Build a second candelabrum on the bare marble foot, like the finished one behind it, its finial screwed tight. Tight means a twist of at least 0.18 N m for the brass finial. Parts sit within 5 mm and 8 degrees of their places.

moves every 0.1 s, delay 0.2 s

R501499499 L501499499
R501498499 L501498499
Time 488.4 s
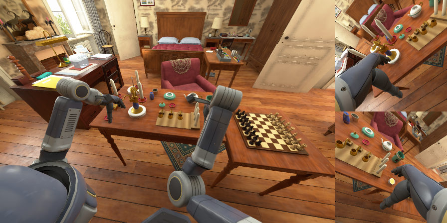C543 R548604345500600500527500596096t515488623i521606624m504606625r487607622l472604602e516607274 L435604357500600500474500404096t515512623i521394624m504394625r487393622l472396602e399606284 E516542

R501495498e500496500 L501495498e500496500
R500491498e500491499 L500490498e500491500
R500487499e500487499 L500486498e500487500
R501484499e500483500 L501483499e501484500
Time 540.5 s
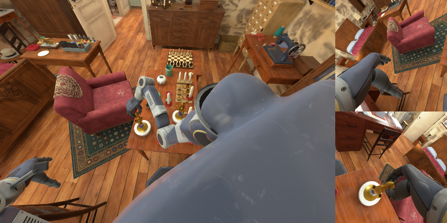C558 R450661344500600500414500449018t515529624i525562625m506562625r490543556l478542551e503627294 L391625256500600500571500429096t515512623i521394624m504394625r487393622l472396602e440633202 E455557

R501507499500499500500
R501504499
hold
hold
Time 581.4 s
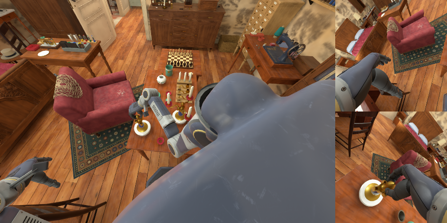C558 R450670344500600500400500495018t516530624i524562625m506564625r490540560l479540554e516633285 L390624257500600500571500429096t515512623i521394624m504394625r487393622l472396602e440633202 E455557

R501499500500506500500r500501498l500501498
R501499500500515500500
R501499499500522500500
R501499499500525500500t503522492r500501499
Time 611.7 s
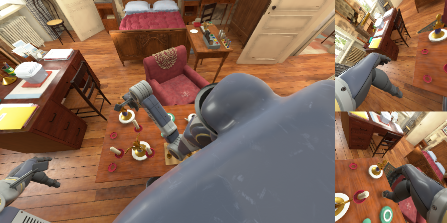C558 R453635340500600500430500571034t515522624i524571626m506571626r490540566l478539559e516633282 L390624256500600500571500429096t515512623i521394624m504394625r487393622l472396602e440633202 E455557

hold
R500500497t500499501i500501500m500501500
R506505493500503500500t500497501i500503500m500503500
R513511487500506500500t501497500
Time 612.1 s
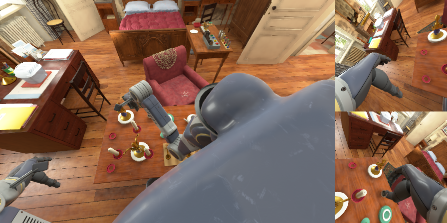C558 R453635340500600500430500571034t515522624i524571626m506571626r490540566l478539559e516633282 L390624257500600500571500429096t515512623i521394624m504394625r487393622l472396602e440633202 E455557

R520515480500509500500
R524517474500511500500
R528519469500513500500
R531520465500514500500
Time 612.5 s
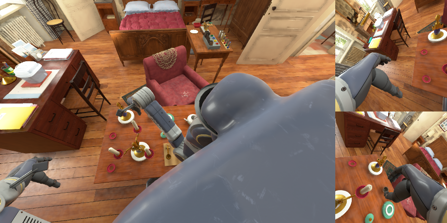C558 R459641333500600500438500579040t515519624i524574626m506574626r490540566l478539559e530635275 L390624257500600500571500429096t515512623i521394624m504394625r487393622l472396602e440633202 E455557

R532520464500514500500
R533520464500515500500
R533521463499516500500
R533521463499515500500
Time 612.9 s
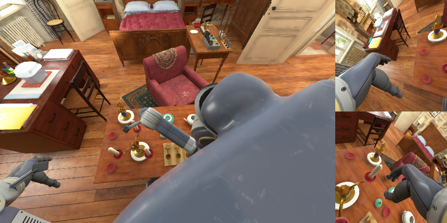C558 R473650319500600501456499590040t515519624i524574626m506574626r490540566l478539559e554631268 L390624257500600500571500429096t515512623i521394624m504394625r487393622l472396602e440633203 E455557

R532522464499515500500
R531524465500516500500
R530528466500516499500
R528532468499515500500e517487499
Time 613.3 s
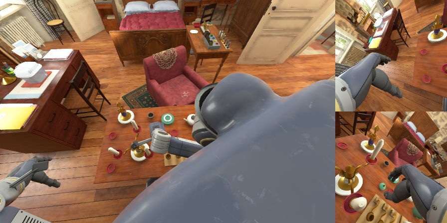C558 R487659302500600500478500598040t515519624i524574626m506574626r490540566l478539559e572622266 L390624257500600500571500429096t515512623i521394624m504394625r487393622l472396602e439633203 E455557

R525537472499515500500
R521540477500515500500
R516539483500514500500
R510537489499512500500
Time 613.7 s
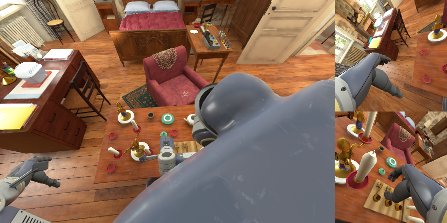C558 R498675289500600500501500600040t515519624i524574626m506574626r490540566l478539559e577617264 L390624257500600500571500429096t515512623i521394624m504394625r487393622l472396602e439633203 E455557

R505531494499510500500
R503525497500508500500
R501519498
R501513499500502500500
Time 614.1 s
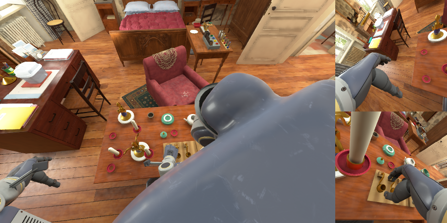C558 R502690285500600500519500598040t515519624i524574626m506574626r490540566l478539559e573620262 L390624257500600500571500429096t515512623i521394624m504394625r487393622l472396602e439633203 E455557

R501506500
hold
hold
hold
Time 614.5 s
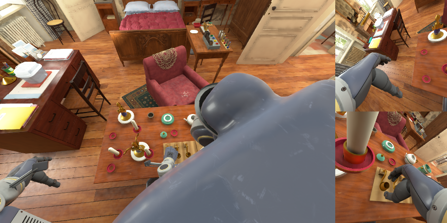C558 R502695285500600500522500598040t515519624i524574626m506574626r490540566l478539559e572621261 L390624257500600500571500429096t515512623i521394624m504394625r487393622l472396602e439633203 E455557

hold
R501503501500497500500
R501507503499495500500
R501510503499496500500
R501513501
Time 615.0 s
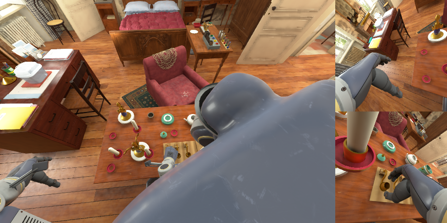C558 R503696286500600500518500598040t515519624i524574626m506574626r490540566l478539559e572620262 L390624257500600500571500429096t515512623i521394624m504394625r487393622l472396602e439633203 E455557

R500512500501499501500
R500510500t500505500i500496500m500496500
R501508499500500500500t500507499i499496499m500496499
R501505499t500503500i500497500m500497500
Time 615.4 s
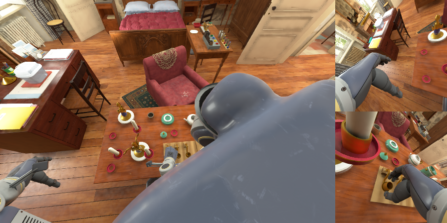C558 R502702286500600500516500599038t515520624i524573626m506573626r490540566l478539559e571621262 L390624257500600500571500429096t515512623i521394624m504394625r487393622l472396602e439633203 E455557

Rt500507499i499496499m500496499r500500499
Rt501514497i499492499m500493498r500500497l501500498
Rt500501500i500499500m500499500r500501500l501500500
Rt500507498i500496499m500496499r500500499l500500499
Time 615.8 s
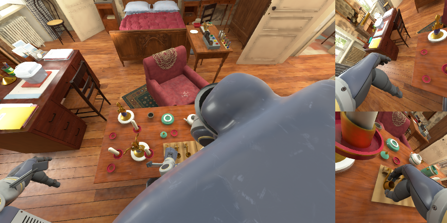C558 R503703286500600500516500599023t516529623i523567625m506567624r490540565l479539559e571621262 L390624257500600500571500429096t515512623i521394624m504394625r487393622l472396602e439633203 E455557

Rt502518494i499491497m499491497r500501498l500501498
Rt503526490i499487496m499487495r500500497
Rt502524491r500500497l501501497
Rt502525491i498487496m500487495r500500497
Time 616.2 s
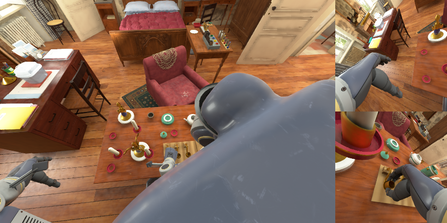C558 R503703286500600500516500599019t516531623i523565624m506565624r490541563l479540557e571621262 L390624257500600500571500429096t515512623i521394624m504394625r487393622l472396602e439633203 E455557

Ri498487496l500501498
Rm500487495r500500497l500500498
Ri498487496r500501497l500500498
hold
R501498500t503526490r500501498l500501498
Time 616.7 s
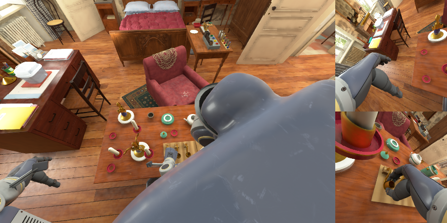C558 R503703286500600500516500599018t515531623i524564624m506565624r490541559l479541554e571621262 L390624257500600500571500429096t515512623i521394624m504394625r487393622l472396602e439633203 E455557

R501495500
R500493500
R500491499r499501499e503499503
R501489499
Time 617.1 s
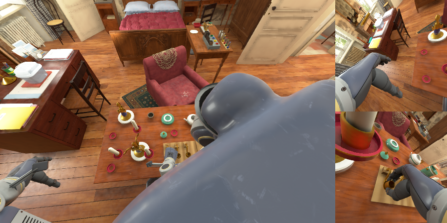C558 R503702286500600500516500599018t516532623i523564625m506565625r490542557l478541551e571621262 L390624257500600500571500429096t515512623i521394624m504394625r487393622l472396602e439633203 E455557

R501488500
R501488500
R501489499
R501491499
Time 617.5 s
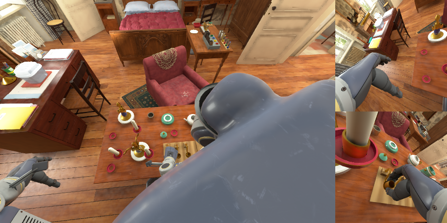C558 R503697286500600500516500599018t516532623i523564625m506565625r490542556l478542551e573620263 L390624257500600500571500429096t515512623i521394624m504394625r487393622l472396602e439633203 E455557

R501493499
R500496500
hold
hold
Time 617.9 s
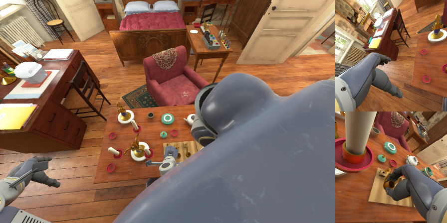C558 R503693286500600500516500599018t516532623i523564625m506565625r490542556l478542551e574619262 L390624257500600500571500429096t515512623i521394624m504394625r487393622l472396602e439633203 E455557

hold
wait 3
R501494499500499500500
R501487500500498500500
R501481501500497500500
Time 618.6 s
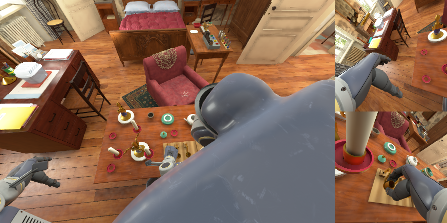C558 R502693286500600500516500599018t516532623i523564625m506565625r490542556l478542551e574619262 L390624257500600500571500429096t515512623i521394624m504394625r487393622l472396602e439633203 E455557

R501475503501495500500t502525490i498486495m500486494r500501500
R502468507501494500500
R502464513500494500500
R503465522500493500500
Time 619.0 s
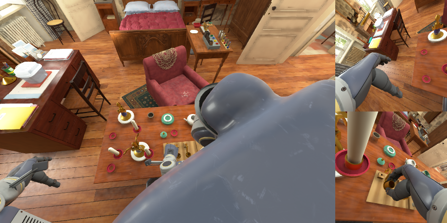C558 R503684287500600500510500600018t516532623i523564625m506565625r490543556l478542551e578616263 L390624257500600500571500429096t515512623i521394624m504394625r487393622l472396602e439633203 E455557

R504469531500492500500e513489506
R504476539501492500500e511490506
R505484545501492500500e508492503
R506491548501492500500e505496503
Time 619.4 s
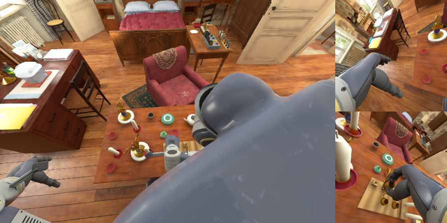C558 R504669299500600499498501600018t516532623i524564625m506565625r490543556l478542551e583612265 L390624257500600500571500429096t515512623i521394624m504394625r487393622l472396602e439633203 E455557

R506497548501491500500e502500505
R506501547501492501500e499502507
R505503546501493501500e498504511
R505505540501493500500
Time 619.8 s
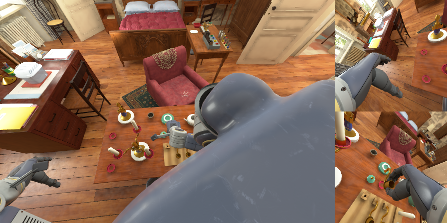C558 R506666320500600500485500599018t516532623i524564625m506565625r490543556l478542551e584611267 L390624257500600500571500429096t515512623i521394624m504394625r487393622l472396602e439633203 E455557

R505506533501494500500
R504506525501496500500
R502505517500497500500
R501502508
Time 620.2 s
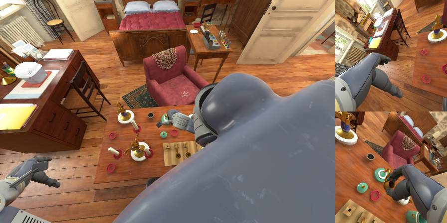C558 R508669337500600500475500597018t516532623i524564625m506565625r490543556l478542551e583613272 L390624257500600500571500429096t515512623i521394624m504394625r487393622l472396602e439633202 E455557

R501500501501500500500
hold
hold
R501499499 B501500499
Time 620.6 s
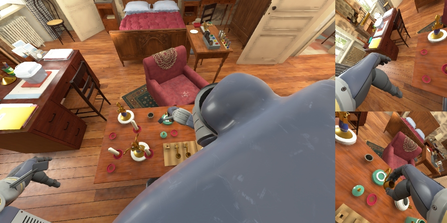C558 R508670340500600500474500596018t516532623i524564625m506565625r490543556l478542551e582614273 L390624257500600500571500429096t515512623i521394624m504394625r487393622l472396602e439633202 E455557

B508504491
B521510477
B534517462
B543521452
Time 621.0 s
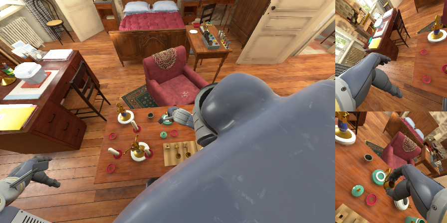C558 R507670341500600500474500596018t516532623i524564625m506565625r490543556l478542551e579614274 L389624257500600500571500429096t515512623i521394624m504394625r487393622l472396602e435633205 E455557

B546523449
B543522452
B535517461
B522511474
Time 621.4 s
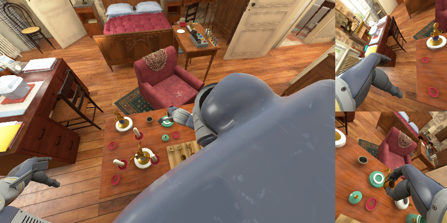C558 R508670340500600500474500596018t516532623i524564625m506565625r490543556l478542551e582614273 L390625257501600500571500430096t515512623i521394624m504394625r487393622l472396602e438633204 E455557

B508504490
hold
hold
hold
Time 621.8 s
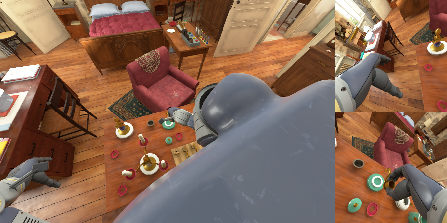C558 R510670339501600500474500596018t516532623i524564625m506565625r490543556l478542551e585613272 L392625256500600500571499429096t515512623i521394624m504394625r487393622l472396602e442633201 E455557

hold
hold
hold
hold
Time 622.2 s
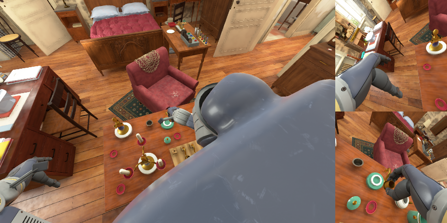C558 R508670341500600500474500596018t516532623i524564625m506565625r490543556l478542551e582614274 L390624257500600500571500429096t515512623i521394624m504394625r487393622l472396602e439633203 E455557

hold
hold
hold
Re491508488
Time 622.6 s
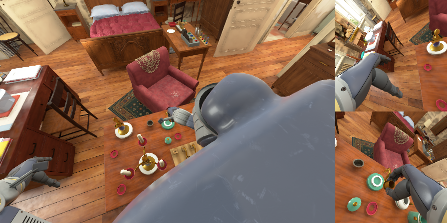C558 R508670340500600500474500596018t516532623i524564625m506565625r490543556l478542551e583613273 L390624257500600500571500429096t515512623i521394624m504394625r487393622l472396602e439633202 E455557

Re483513476 L499500500
R499499499e480513474
Re479511476
Re479510478
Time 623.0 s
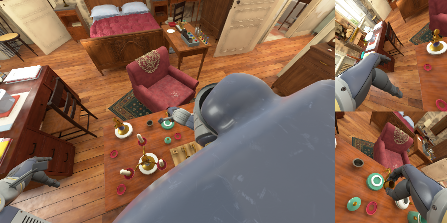C558 R508670340500600500474500596018t516532623i524564625m506565625r490543556l478542551e577618265 L390624257500600500571500429096t515512623i521394624m504394625r487393622l472396602e439633202 E455557

Re479510480
Re478509481
Re478507483
Re479506484
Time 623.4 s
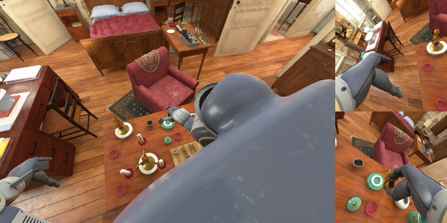C558 R508670340500600500474500596018t516532623i524564625m506565625r490543556l478542551e567622256 L390624257500600500571500429096t515512623i521394624m504394625r487393622l472396602e439633203 E455557

Re479505486
Re479504487
Re479504488
Re479504489
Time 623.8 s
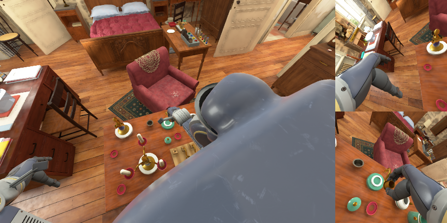C558 R508670340500600500474500596018t516532623i524564625m506565625r490543556l478542551e558624249 L390624257500600500571500429096t515512623i521394624m504394625r487393622l472396602e439633203 E455557

Re480503491
hold
hold
R501499499
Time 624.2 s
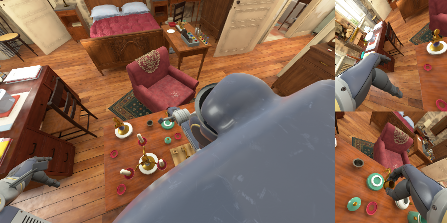C558 R508670341500600500474500597018t516532623i524564625m506565625r490543556l478542551e550625246 L390624257500600500571500429096t515512623i521394624m504394625r487393622l472396602e439633203 E455557

hold
hold
R497499499500499500500
R492498498500497500500
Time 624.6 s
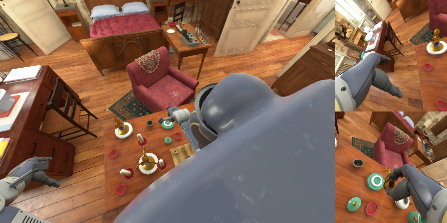C558 R508670340500600500474500596018t516532623i524564625m506565625r490543556l478542551e550625246 L390624257500600500571500429096t515512623i521394624m504394625r487393622l472396602e439633203 E455557

R486497498500494500500
R481495498500493500500
R476493498500491501500
R470492497500488501500
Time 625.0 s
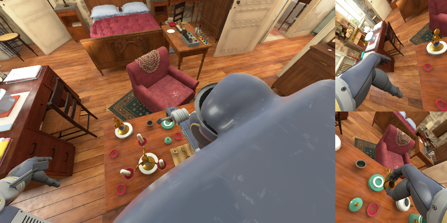C558 R503669340501600500468500595018t516532623i524564625m506565625r490543556l478542551e550627249 L390624257500600500571500429096t515512623i521394624m504394625r487393622l472396602e439633203 E455557

R463490497501486500500
R459489497501484500500
R457488496500483501500
R457487496500483501500
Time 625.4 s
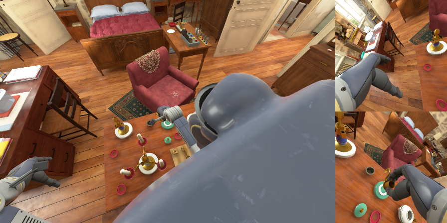C558 R488666339500600500450500587018t516532623i524564625m506565625r490543556l478542551e547631257 L390624257500600500571500429096t515512623i521394624m504394625r487393622l472396602e439633203 E455557

R456487496500483500500
R456488497500483500500
R456489496500483501500
R456490496500484501500
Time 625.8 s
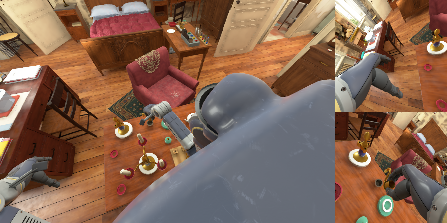C558 R469661338500600500429500571018t516532623i524564625m506565625r490543556l478542551e537634269 L390624257500600500571500429096t515512623i521394624m504394625r487393622l472396602e439633203 E455557

R458492497500484500500
R462495497500485500500
R468500497500488501500
R475505497500490501500
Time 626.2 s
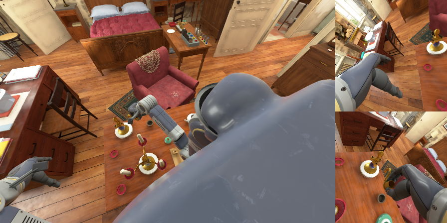C558 R449657336501600500414501550018t516532623i524564625m506565625r490543556l478542551e526635280 L390624257500600500571500429096t515512623i521394624m504394625r487393622l472396602e440633202 E455557

R484509498500492501500
R492511499500494501500
R498511499
R501508499501499501500
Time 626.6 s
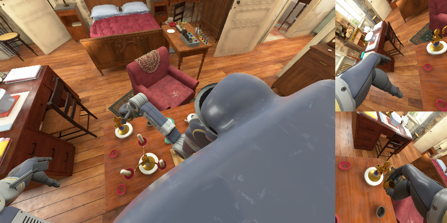C558 R439660336500600500407501537018t516532623i524564625m506565625r490543556l478542551e522634283 L390624257500600500571500429096t515512623i521394624m504394625r487393622l472396602e440633202 E455557

R501504499
hold
R501499500
hold
